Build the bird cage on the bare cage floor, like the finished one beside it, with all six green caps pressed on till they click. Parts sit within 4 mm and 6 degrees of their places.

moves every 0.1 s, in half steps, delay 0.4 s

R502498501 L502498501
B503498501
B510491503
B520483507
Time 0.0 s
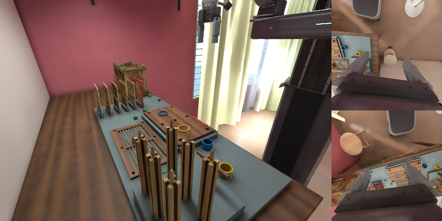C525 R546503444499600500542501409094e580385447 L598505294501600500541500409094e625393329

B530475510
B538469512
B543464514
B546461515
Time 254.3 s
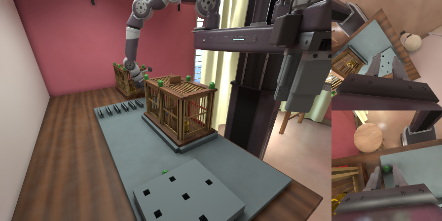C525 R470580484539589524552501415034e474465467 L550524308500600500475500403035e571407339

hold
hold
hold
hold
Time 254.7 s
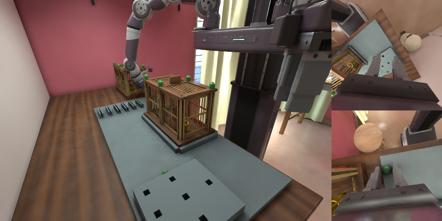C525 R470581484539589524552501415024e474465467 L550524308500600500475500403035e571407339

R501484498
R502470497
R512456484
R522446466
R533438449
R540436437
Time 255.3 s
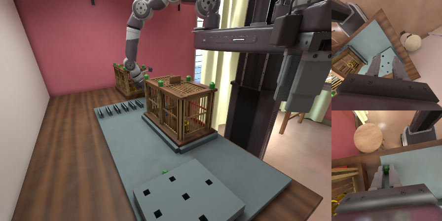C525 R470580484539589525552501415017e474464467 L550524308500600500475500403035e571407339

R543434432
R545434431
R545436431
R545436431
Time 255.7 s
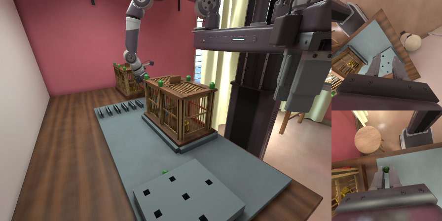C525 R473570479538589525552501415017e476452462 L550524308500600500475500403035e571407339

R542436431
R542436431
R543436432
R543436432
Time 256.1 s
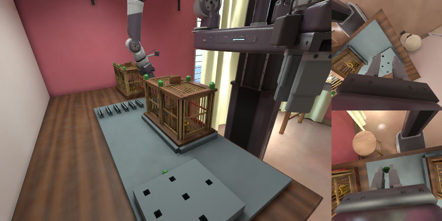C525 R483555462538589525552502415017e482437451 L550524308500600500475500403035e571407339

R543438430
R543442430500502497500
R543452432
R538466439
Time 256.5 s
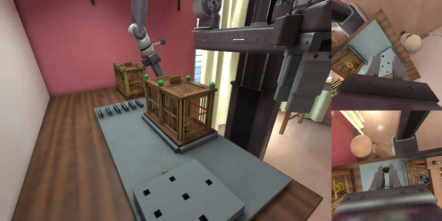C525 R491543449538589525552502415017e492424440 L550524308500600500475500403035e571407339

R525490459
R513508480
R505514494
R502510501
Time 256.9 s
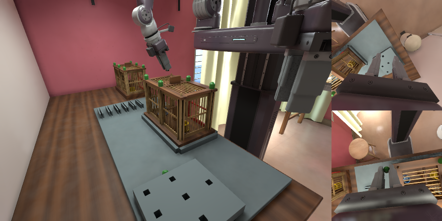C525 R501529432538589525552502415017e503414432 L550524308500600500475500403035e571407339

hold
R502500501
hold
hold
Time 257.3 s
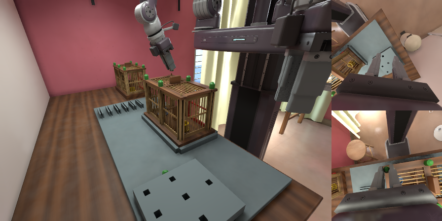C525 R505529425539589524552501414017e505414428 L550524308500600500475500403035e571407339

hold
hold
hold
R499500504
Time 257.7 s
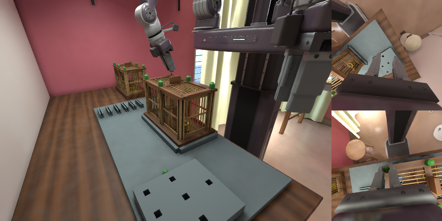C525 R505530425539589524552501414017e505415428 L550524308500600500475500403035e571407339

hold
hold
hold
hold
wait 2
